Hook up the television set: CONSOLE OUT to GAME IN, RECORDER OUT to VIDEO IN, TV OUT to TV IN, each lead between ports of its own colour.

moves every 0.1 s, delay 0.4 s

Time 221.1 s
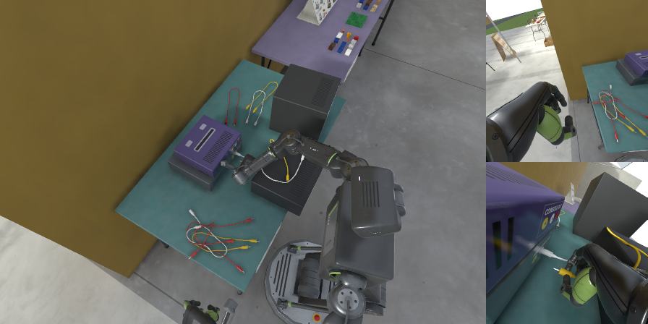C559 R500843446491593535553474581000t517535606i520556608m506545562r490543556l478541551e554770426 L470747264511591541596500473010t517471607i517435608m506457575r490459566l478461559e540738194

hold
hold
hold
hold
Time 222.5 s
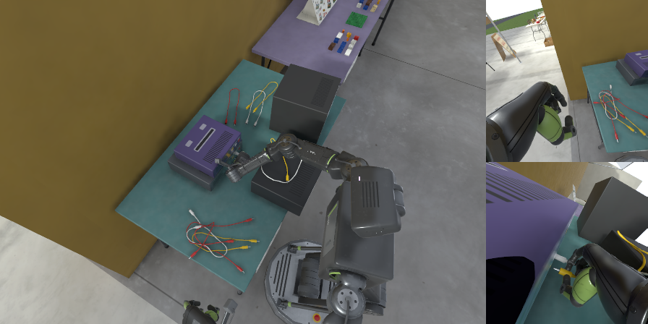C559 R494843449491593536553474581000t517535606i520556608m506545562r490543556l478541551e551770423 L470747264511591541596500473010t517471607i517435608m506457575r490459566l478461559e540738194

R497498504500501500500
R497499503500501500500
R497499503500502500500
R496500504500502501500
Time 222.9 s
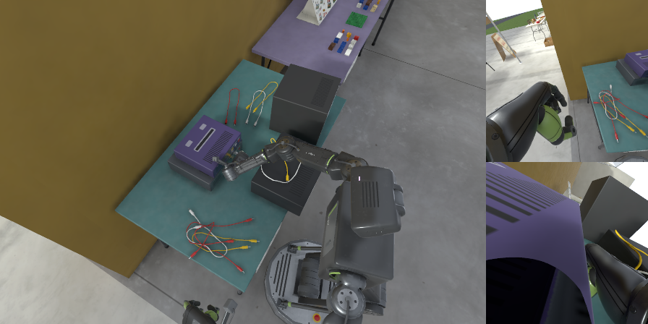C559 R493843450495594535558474578000t517535606i520556608m506545562r490543556l478541551e548771419 L469747264511591541596500473010t517471607i517435608m506457575r490459566l478461559e540738194

hold
R498500503
hold
hold
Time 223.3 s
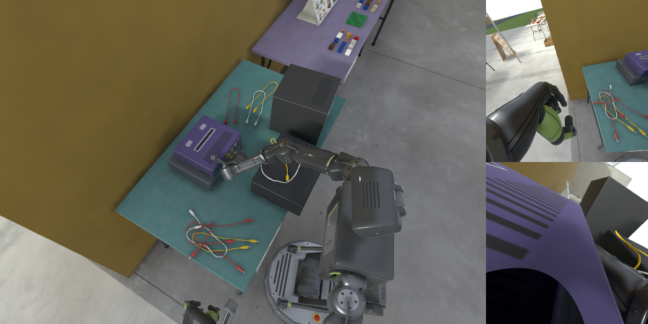C559 R492843450496594535560474576000t516535606i520556608m506545562r490543556l478541551e546771416 L470747264511591541596500473010t517471607i517435608m506457575r490459566l478461559e540738194

hold
R498500503501503501500
R496500504501505501500
R495500505501506502500
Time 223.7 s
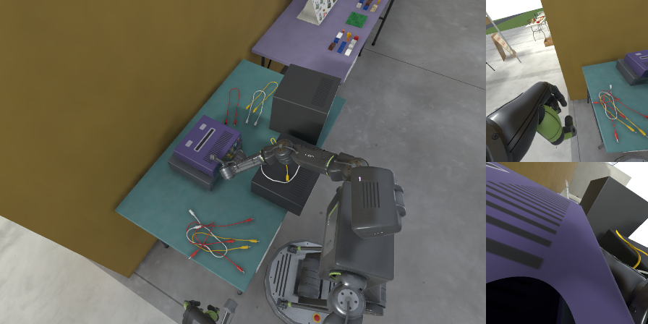C559 R491843451495593535560474576000t516535606i520556608m506545562r490543556l478541551e546771416 L470747264511591541596500473010t517471607i517435608m506457575r490459566l478461559e540738194

R494500505501507502500
R492500505501507502500
R492500505501506502500
R495499504500505502500
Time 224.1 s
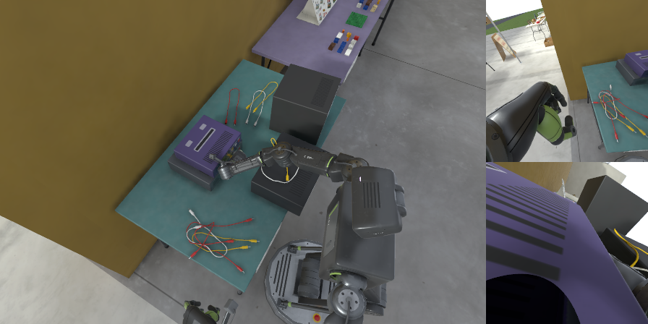C559 R490843451497593537565474571000t514536606i520556608m506545562r490543556l478541551e543772412 L470747264511591541596500473010t517471607i517435608m506457575r490459566l478461559e540738194

R496499504e490501473
R496499504500500501500e493500480
hold
hold
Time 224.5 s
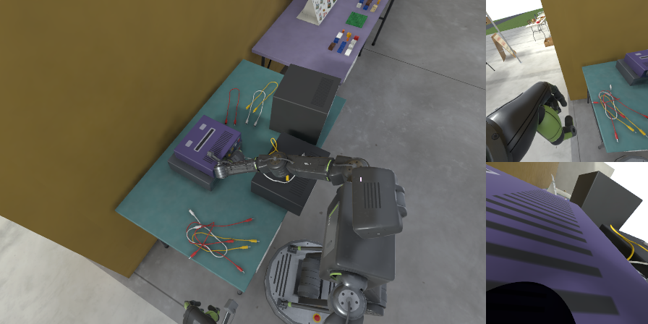C559 R489843452499592538572474564000t512536605i520556608m506545562r490543556l478541551e538773402 L470747264511591541596500473010t517471607i517435608m506457575r490459566l478461559e540738194

hold
R500500501t504509496i501490495e505497522
R504499499t501500500i500499500e512495539
R505499499t500498500i500502500
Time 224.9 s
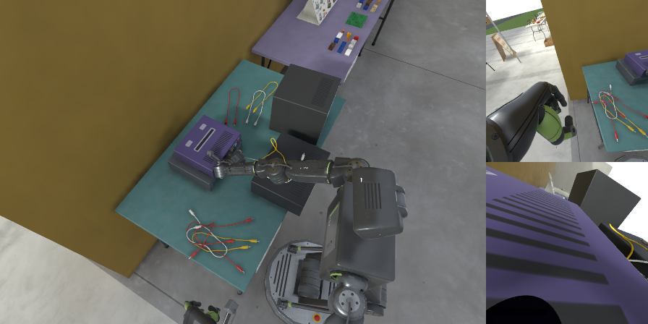C559 R489843452499592538573475563000t512537605i520556608m506545562r490543556l478541551e536774394 L470747264511591541596500473010t517471607i517435608m506457575r490459566l478461559e540738194

Rt499496501i500504500
Rt501493499i499508499m500499503r500499502l500499501
Rt504492501i499509500m500499506r500496503l501497503
R504495498t505497501i498507500m500500507r500498506l501498505
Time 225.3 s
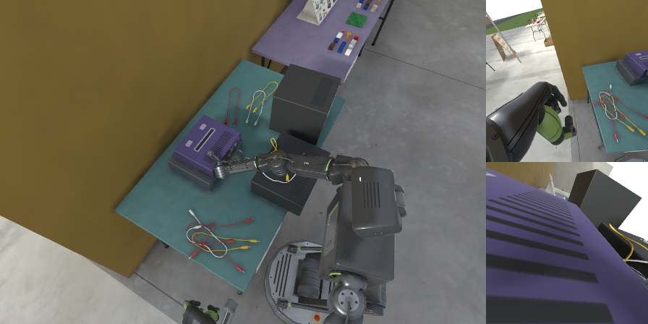C559 R489843452498592538573475564001t512535605i519558608m506545562r490543556l478541551e539772405 L469747265511591541596500473010t517471607i517435608m506457575r490459566l478461559e540738194

R505490496i499501500m500500506r500499504
R505484493t502501500m500500505r500500503l500500502
R505480491i500498500m500499504r500500502l500500502
R505481491499498500500t501500500r500500502
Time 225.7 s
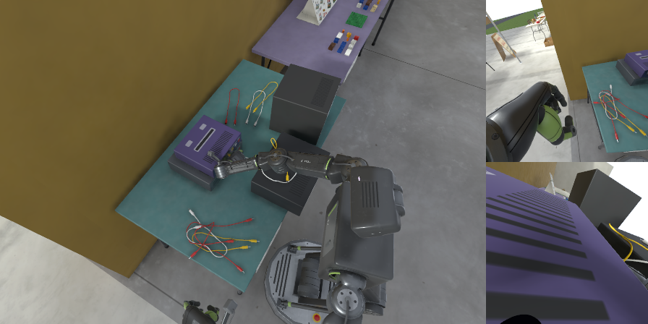C559 R489843451498592538573475564012t514528606i519566608m506544567r490540558l479539553e540772406 L470747264511591541596500473010t517471607i517435608m506457575r490459566l478461559e541738193

R505484491499496500500r500500502
R505484489499493500500m500500501r500500502l500500502
R505482486499491500500r500500502
R505480484498489500500r500500502
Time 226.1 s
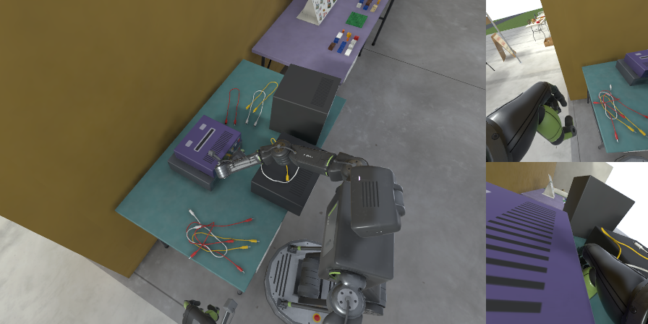C559 R491835447497593538572476565011t517528606i518566608m506543573r490540563l478539557e544768416 L470747264511591541596500473010t517471607i517435608m506457575r490459566l478461559e541738193

R505479482498487500500e510486517
R505479480497484500500l501500501e509485516
R505480476497482499500e510488514
R505482473497482499500e507489510
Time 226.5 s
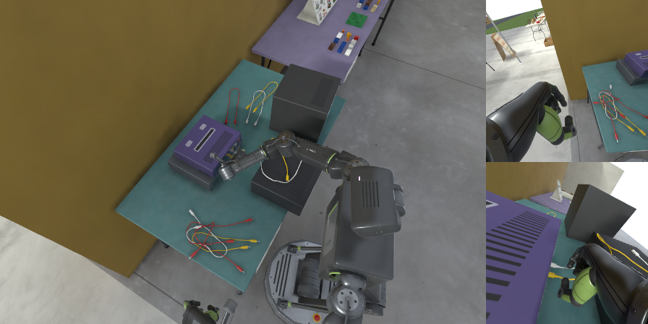C559 R492828442493593536564476573011t517529606i518565608m506543574r490540565l478539559e548765422 L470747264511591541596500473010t517471607i517435608m506457575r490459566l478461559e541738193

R505485469497482499500
R506488467497482499500
R506490463497481499500
R506492461497482499500
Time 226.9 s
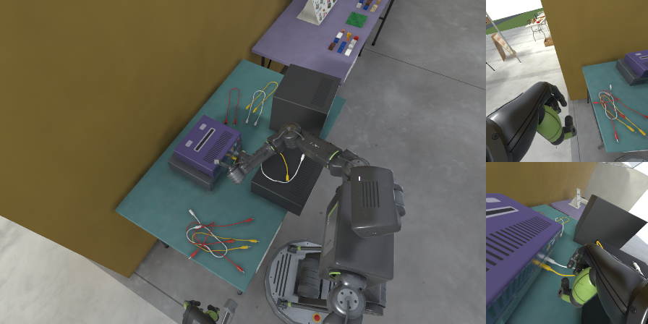C559 R494819430484594529541480589011t517529606i518565608m506543574r490540566l479539560e553758430 L470747264511591541596500473010t517471607i517435608m506457575r490459566l478461559e540738194

R506494460497482499500e494496496
R506495459498481499500e492497494
R506495457498481499500e490498492
R507497457497482498500e489499490
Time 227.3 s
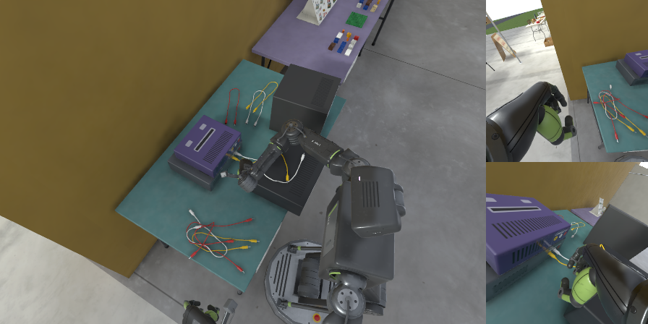C559 R495815416479595521517482597011t517529606i518565608m506543574r490540566l479539560e554756431 L470747264511591541596500473010t517471607i517435608m506457575r490459566l478461559e540737194

R507497457497482498500
R506498461498484499500
R505499468498487499500
R504499482499492499500
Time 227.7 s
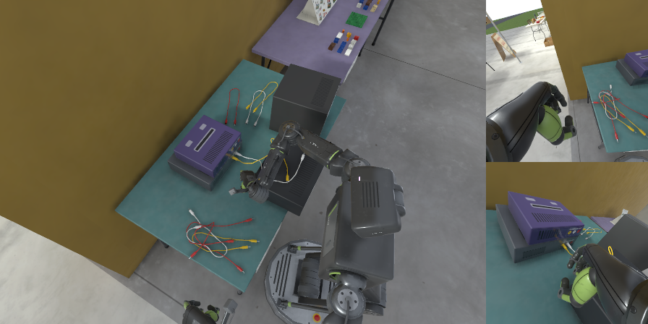C559 R497813396476596512489485598011t517529606i518565608m506543574r490540566l479539560e551755429 L470747264511591541596500473010t517471607i517435608m506457575r490459566l478461559e540738194

R502499495
hold
hold
hold
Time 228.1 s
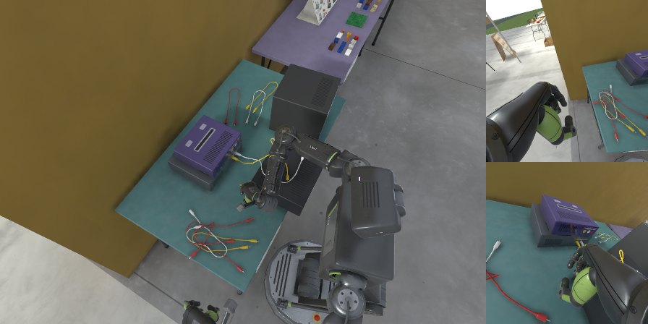C559 R499813380476597504466488593011t517529606i518565608m506543574r490540566l479539560e546756424 L470747264511591541596500473010t517471607i517435608m506457575r490459566l478461559e540738194

hold
R501498501
hold
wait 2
B502502495
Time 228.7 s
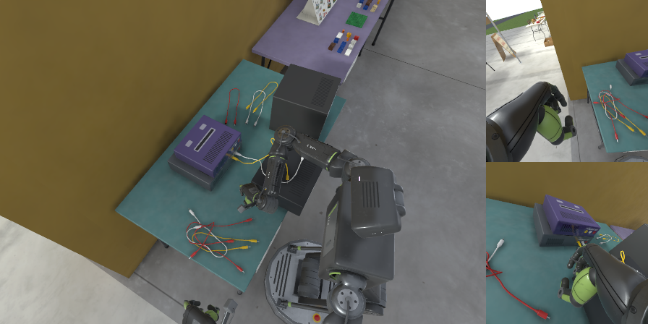C559 R499813380476597503466488593011t517529606i518565608m506543574r490540566l479539560e546756424 L470747264511591541596500473010t517471607i517435608m506457575r490459566l478461559e540738194

B509507482
B519514465
B527519450
B532523442
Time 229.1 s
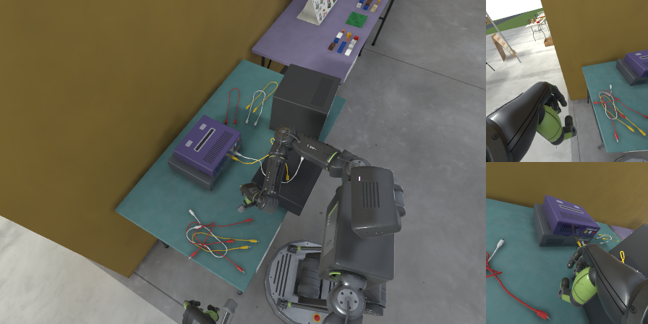C559 R499812380476597503466488593011t517529606i518565608m506543574r490540566l479539560e546756424 L470747264511591541596500473010t517471607i517435608m506457575r490459566l478461559e540738194

B532523441
B527520449
B520514461
B510507480
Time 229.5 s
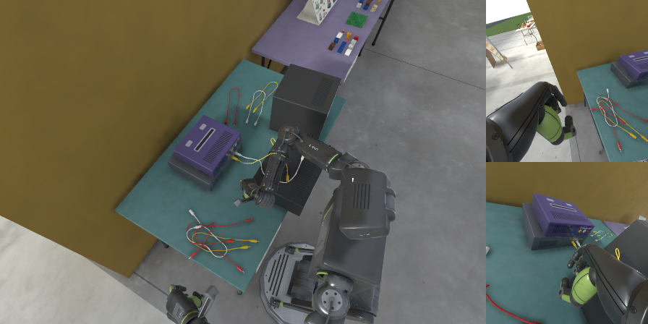C559 R498812387477597506478488597011t517529606i518565608m506543574r490540566l479539560e548756425 L455746276516591539593501462010t517471607i517435608m506457575r490459566l478461559e520738197

hold
hold
hold
hold
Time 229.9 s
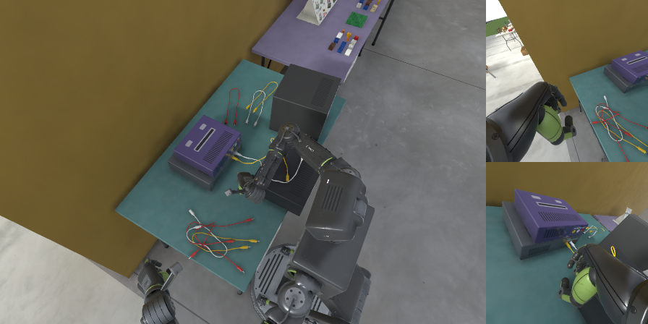C559 R494813397478597509491489599011t517529606i518565608m506543574r490540566l479539560e552756427 L436747293522591536586499449010t517471607i517435608m506457575r490459566l478461559e489738205

hold
hold
hold
hold
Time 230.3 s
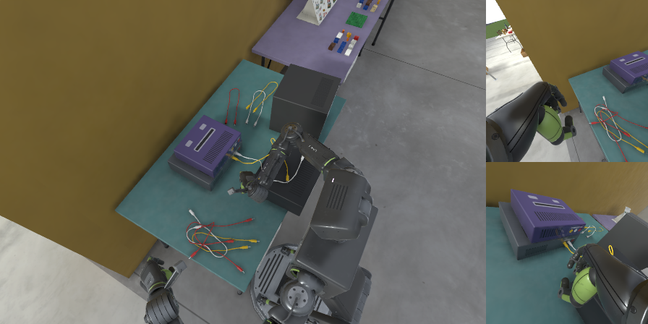C559 R496812397478597510491488599011t517529606i518565608m506543574r490540566l479539560e552756427 L438746292521591536586500449010t517471607i517435608m506457575r490459566l478461559e487738206

hold
R501499498500499500500t500501500i500499500 L502498501
R498500489499496500500t500505500i500495500 L501496505498498501500
R497500478499491499500 L502497511497495501500
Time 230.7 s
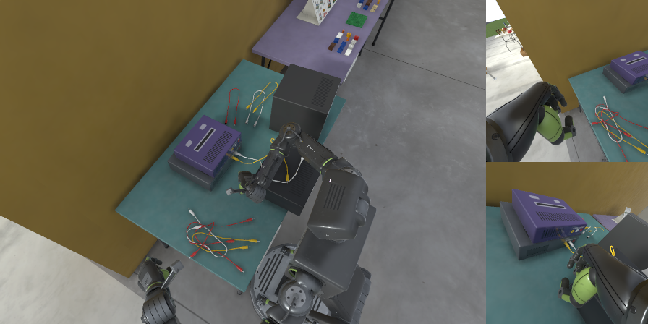C559 R495812397478597509491488599011t517529606i518565608m506543574r490540566l479539560e552756427 L437747293521591536586500449010t517471607i517435608m506457575r490459566l478461559e487738206

R495500467499486499500i500495500 L503513519496492501500
R494500460498484499500i501495500e480500484 L504533525495491502500
R494501457498483498500t500501500i501495500e479499483 L505543528496492502500
R494502457499482498500t500502500i501495500e480501482 L504544527496493501500
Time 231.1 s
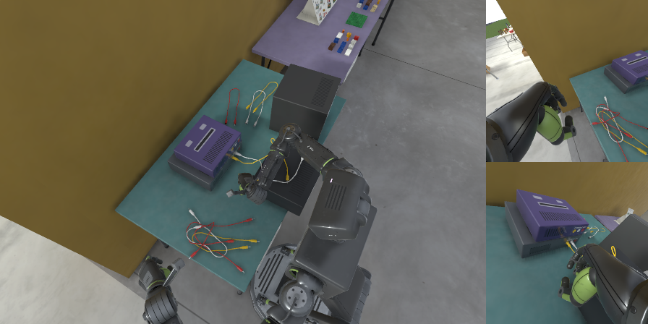C559 R495812392478597507485489598005t517532606i518562608m506543574r490540566l479539560e550757425 L437746295519592535588500452010t517471607i517435608m506457575r490459566l478461559e485738208

R493503457498482498500t500503500i500495500e482503482 L504544527496494501500
R493505459498482498500t500503500i500495500e483502482 L504544528497494501500
R494506460499482499500t500503500e484502482 L504544528497494501500
R494508461499482499500t500503500e485502481 L504544527497494501500
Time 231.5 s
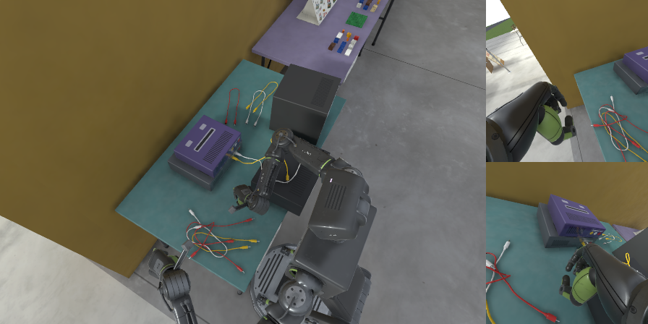C559 R491813376480598501463492593001t517534606i519557608m506543574r490540566l479539560e543757420 L438761304514594531593499462010t517471607i517435608m506457575r490459566l478461559e482740211

R494511462499483498500t500504500e486503481 L504543527497494501500
R493516464499483498500t500505500e488505482 L503544527497494501500
R493522467499482498500t500500499i500499499 L503544527496494501500
R494528471499482498500t501502498i501496498m500500498r500500499l500500499 L504544527496494501500
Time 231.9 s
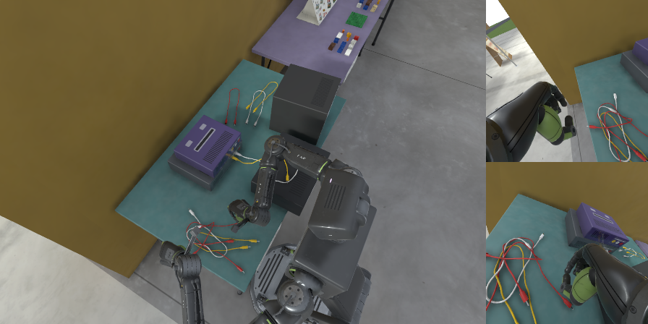C559 R487817355484598493436495577000t517538607i519552608m506543574r490540566l479539560e534758410 L439783318510596527596498472010t517471607i517435608m506457575r490459566l478461559e473748222

R495533475499484498500i501496498m500500497r500500497l500500498 L504544528497494501500
R496534481499486499500m500500497l500500497e498513488 L503544528497494500500
R498531488499489499500m500500497r500500497e500512491 L504545528496494500500
R500525494500493499500r500501498l500501498e501510495 L504544526496493501500
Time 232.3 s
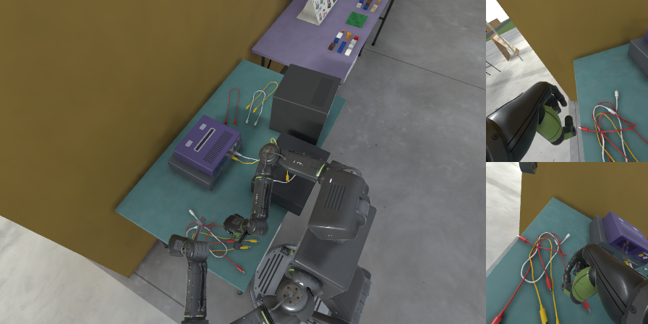C559 R484825341489599490420498560000t517539607i519552608m506543574r490540566l479539560e530760404 L440801328507597523598497480010t517471607i517435608m506457575r490459566l478461559e469755232

R501514499500497500500m500501498r500501498 L503542522496494501500e502520534
Rl500501498 L503540516496495500500e504518529
Rt500502499i500498499m500500499 L502533510498496500500e505515519
L502527504
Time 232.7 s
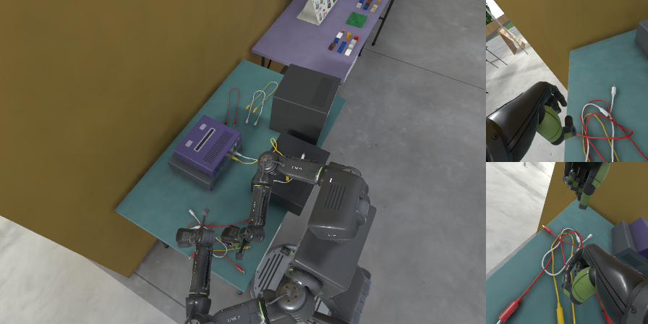C559 R482840334494599488410500543000t518539606i520551608m507543570r490540562l479539556e529767398 L442824341505598517599497490010t517471607i517435608m506457575r490459566l478461559e467770253

L501513501500499501500
R501499500 L501503500
Ri500499499
hold
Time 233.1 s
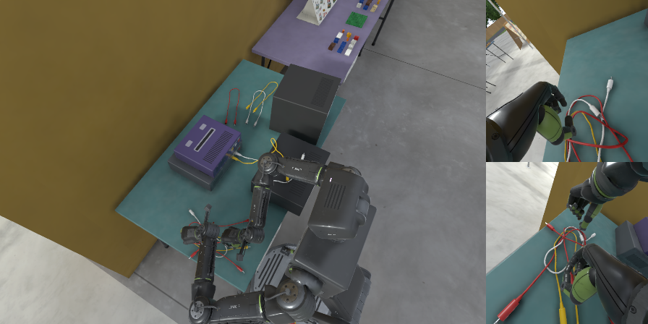C559 R482842334494599487409500542000t518539606i519551608m507544569r490541561l478540555e529768398 L442838346504599514600496496010t517471607i517435608m506457575r490459566l478461559e468775261

Rt500501499
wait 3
Rt500502499
hold
hold
R498503498 L501499504500502500500
R495507495 L502501509500504500500
R494510495 L503504510500505500500
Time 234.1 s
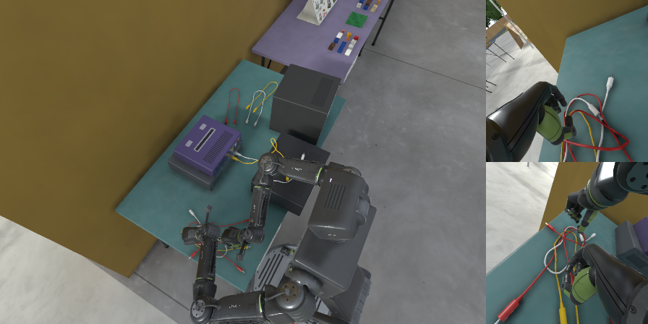C559 R482842334494599487410500543000t517539606i519551608m507544568r490541561l478540555e529768398 L442841346504599514600497496010t517471607i517435608m506457575r490459566l478461559e469777262

R495511496 L503506508500504500500
R498511498 L502507505
R500509499 L501507502
R501507500 L501506500
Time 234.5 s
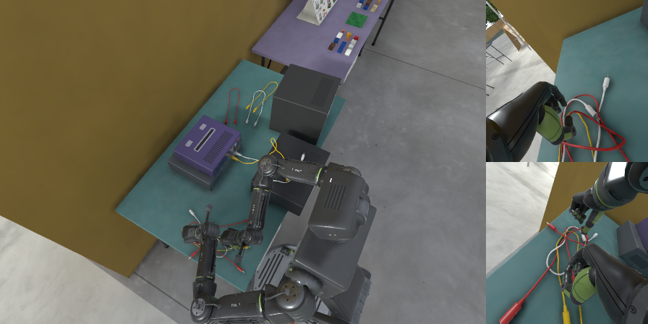C559 R480845332494599487410500543000t517539606i519551608m507544568r490541561l478540555e529770395 L443842349505599514600497491010t517471607i517435608m506457575r490459566l478461559e469778264

R502505500 L502504500
R501502500 L502502500
hold
hold
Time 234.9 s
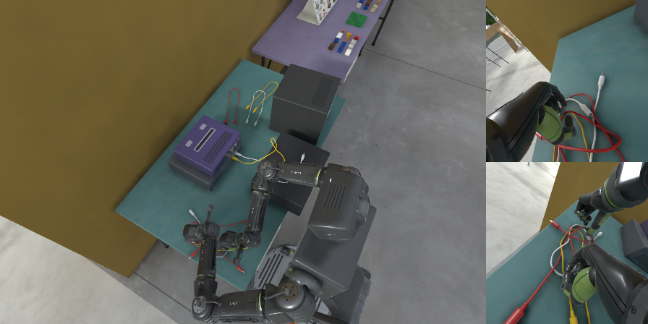C559 R479849332494599488410500543000t517539606i519551608m507544568r490541561l478540555e529773393 L443845350505599514599497490010t517471607i517435608m506457575r490459566l478461559e470779265

Ri501498499
hold
R501500500
R501502500i500498499
R502503500t501503499
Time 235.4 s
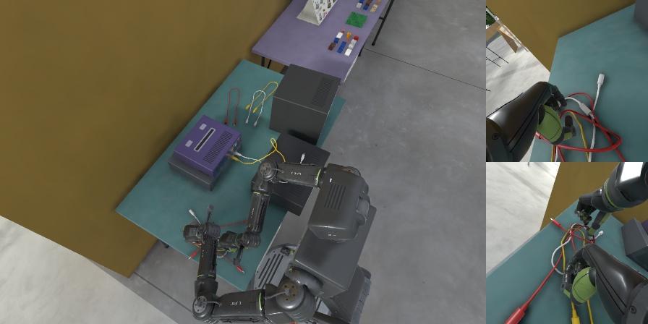C559 R479850331494599488410500543000t517539606i519551608m507544568r490541561l478540555e529773393 L443846350505599514599497490010t517471607i517435608m506457575r490459566l478461559e470780265

R502502501
R502503501t501509496i501492495
R502504500t502514491i503486490m500500499r500501499
R502504500t502517489i503483488m500500497r500501497l500501498
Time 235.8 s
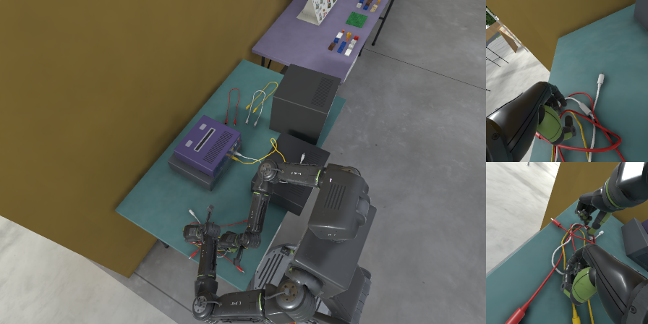C559 R479851331494599488410500543000t517539606i520551608m507544568r490541561l478540555e530774393 L443846350505599514599497490010t517471607i517435608m506457575r490459566l478461559e470780265

R501499501i503484488
Rm500500497r500501497l500501498
Rm500501498l500501498
Rm500501498r499501498
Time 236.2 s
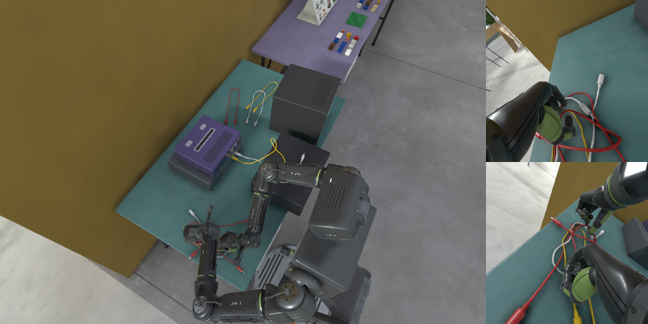C559 R479851331494599488410500543000t518541605i520550607m507544568r490541561l478540555e530774393 L443846350505599514599497490010t517471607i517435608m506457575r490459566l478461559e470780265

hold
hold
hold
Lt500496500i501505500
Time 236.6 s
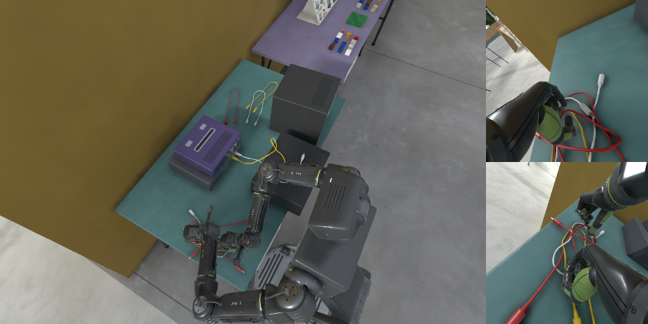C559 R479851331494599487410500543000t517541605i519550607m507544564r490543557l478542552e530774393 L443846350505599514599497490010t517471607i517435608m506457575r490459566l478461559e470780265

hold
Rm500500499 Lt500496500i501505500
Li500505500
Lt500498500i500505500
Lt500498500i500505500
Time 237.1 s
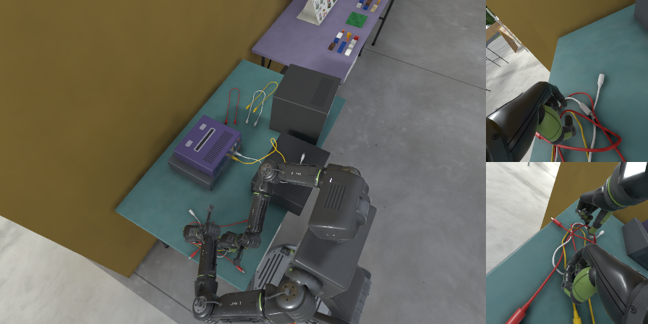C559 R479851331494599487410500543000t517541605i519550607m507545563r490543556l478542551e530774393 L443846350505599514599497490007t517469607i518437608m506457575r490459566l478461559e470780265

Lt500497500i501506500
Lt500497499i501505499
Lt500497500i501505499
Lt500496499i501505498
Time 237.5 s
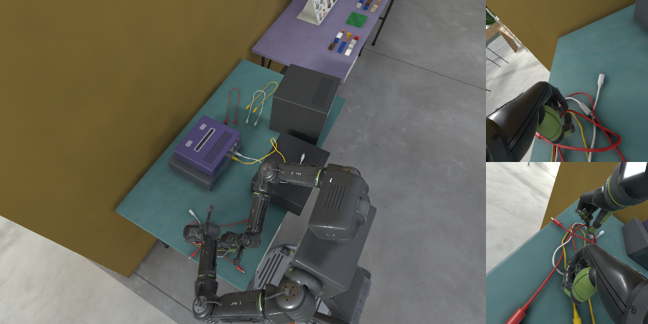C559 R479851331494599487410500543000t517541605i519550607m507545562r490543556l478542551e530774393 L443846350505599514599497490000t517466607i518444608m506457575r490459566l478461559e470780265

Li501505498
Lt500498499i500501499
Lt501494497i501506496m500500499r500500499l501500499
Lt501487492i502513491m500500497r500500497l501500498
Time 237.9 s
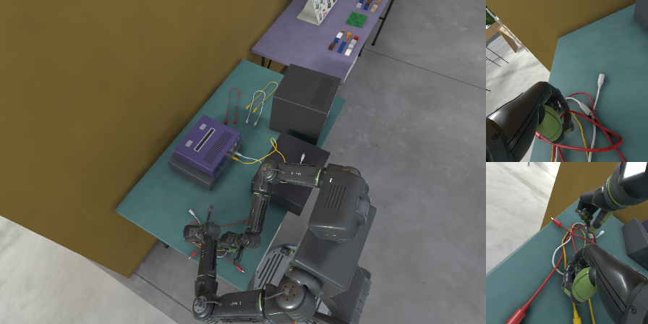C559 R479851331494599487410500543000t517541605i519550607m507545562r490543556l478542551e530774393 L443846350505599514599497490000t518463607i519448609m506457575r490459566l478461559e470780265

Lt502481487i503518486l501500497
Li503517487m500500497r500500497
Lt502482489m500500497r500500497l501500498
R502501501 Lm500500497r500500497l500500498
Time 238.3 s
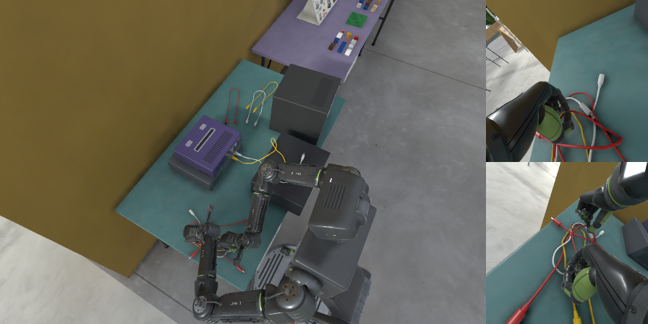C559 R479851331494599487410500543000t517541605i519550607m507545562r490543556l478542551e530774393 L443846350505599514599497490000t518462606i520449608m506457573r490459565l479461558e470780265

Lm500500497r500500497l500500498
Lm500500497r500500497l500500498
Lm500500497l500499498
Lm500500497r500499497l500499498
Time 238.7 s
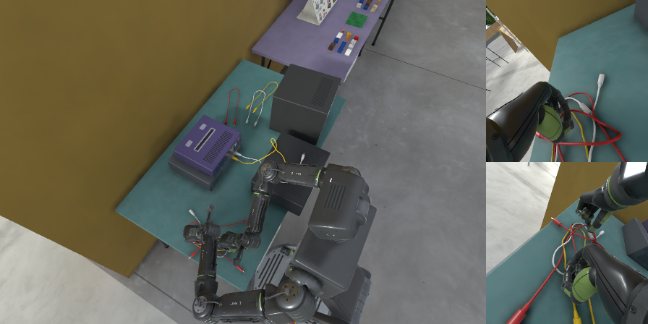C559 R479851331494599487410500543000t517541605i519550607m507545562r490543556l478542551e530774393 L443846350505599514599497490000t519460605i520451607m506457570r490460562l479460556e470780265

Lm500500497l500499498
Lm500499498
L500498500m500499498r499499499l500499499
L496497499m500499499
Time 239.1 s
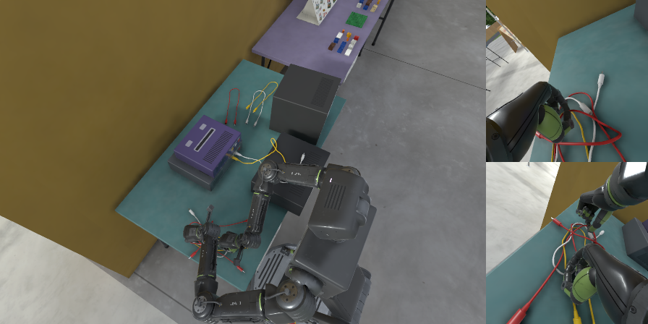C559 R479851331494599487410500543000t517541605i519550607m507545562r490543556l478542551e530774393 L443846350505599514599497490000t519460606i520451607m506457566r490460559l479460553e470780265

L492496498m500499499r499498499
L489495497
L485494496
L480492493
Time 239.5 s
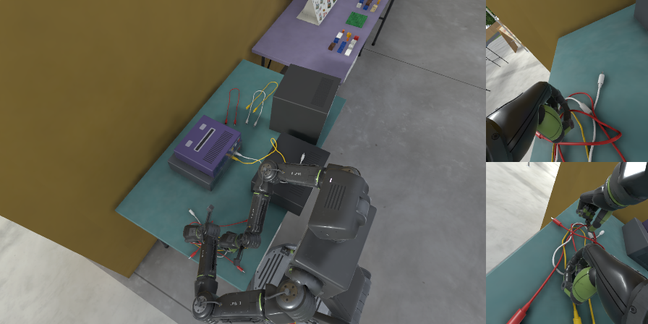C559 R479851331494599487410500543000t517541605i519550607m507545562r490543556l478542551e530774393 L442845349505599514599497489000t519460606i520451607m506456563r490458556l478458551e470779265

L477491491
L477490491500499500500
L478490490
L477489490500499501500
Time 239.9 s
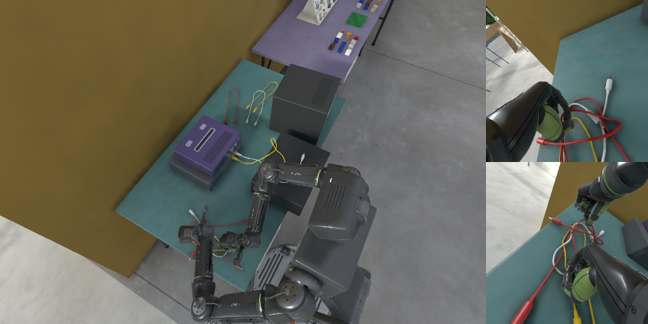C559 R479851331494599487410500543000t517541605i519550607m507545562r490543556l478542551e530774393 L435843347505599514599497490000t519460606i520451607m506455563r490457556l478458551e469777263

L478489489
L479489489500499500500e495489497
L479488489501498500500
L479486489501498501500
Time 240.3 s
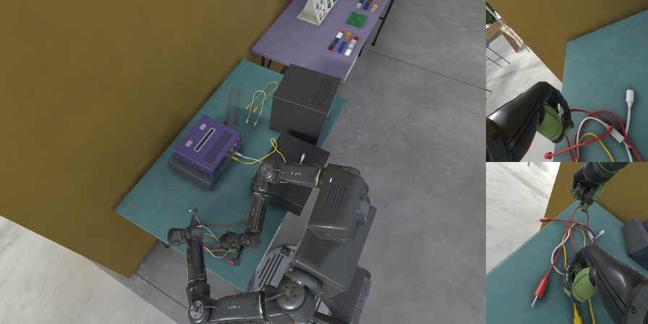C559 R479851331494599487410500543000t517541605i519550607m507545562r490543556l478542551e530774393 L424840343505599514600497491000t519460606i520451607m506455563r489457556l478458551e467774261

L480486489
L480485490501499501500
L480484490501499501500
L481484489501499502500
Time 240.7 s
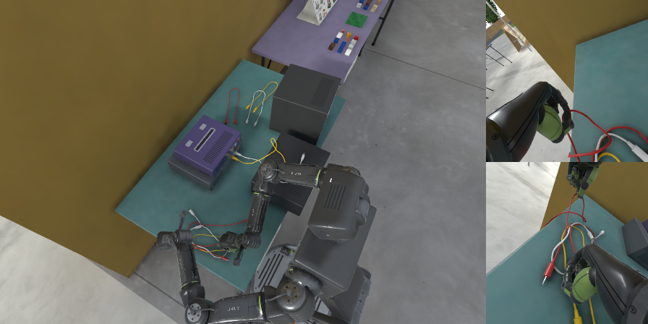C559 R479851331494599487410500543000t517541605i519550607m507545562r490543556l478542551e530774393 L414835338504599514600497493000t519460606i520451607m506455563r489457556l478458551e466770259

L482484490
L482486490501499501500
L484487492
L488488493500499501500
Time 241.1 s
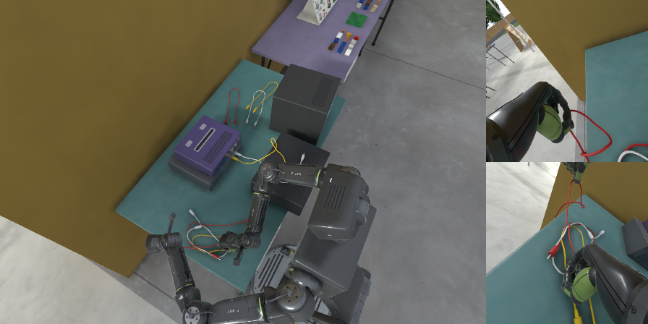C559 R479851331494599487410500543000t517541605i519550607m507545562r490543556l478542551e530774393 L406830334503599516600498494000t519460606i520451607m506455563r489457556l478458551e465767257

L492491496
hold
L501497500
L502498500
